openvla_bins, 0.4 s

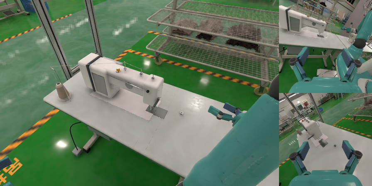R 306 53 591, -52 -44 74, 84 -7 54, 96. L -331 203 389, 74 -38 56, 66 24 -71, 96. Camera 1357, 0 -71 -71

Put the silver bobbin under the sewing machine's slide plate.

113 132 151 118 133 101 132 128 128 128 128 128 128 255
